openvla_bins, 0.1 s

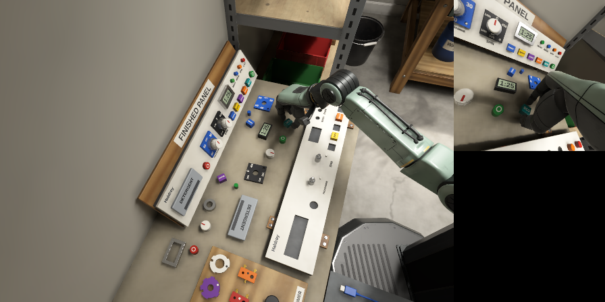R 204 -102 936, 10 51 85, -62 -63 46, 16, tips 20 32 149, 20 81 150, 8 52 89, -13 48 79. Camera 1646, -10 -51 -85

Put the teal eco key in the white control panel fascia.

128 128 128 128 128 128 34 128 128 128 128 128 128 128 128 128 128 128 128
